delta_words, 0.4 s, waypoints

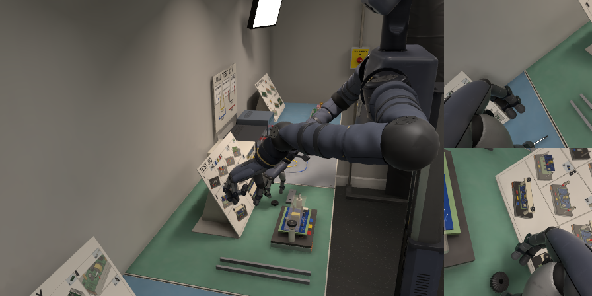R 185 760 1424, 0 100 0, -89 0 -46, 46, tips 15 16 125, 23 77 126, 7 77 126, -10 40 66, -22 39 59. L 42 509 920, 0 100 0, 95 0 -31, 40, tips 15 -19 124, 24 -74 125, 6 -75 125, -10 -40 66, -21 -39 60. Base. Camera 822, -2 36 93, 100 5 0

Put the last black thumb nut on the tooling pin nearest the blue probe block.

R right 1 down 46 away 1 tipaway 0 close 1t500500500i500500500m500500500l500499499 L right 0 open 1t500500500i500500500m500500500r500500500l500500500 B500500500
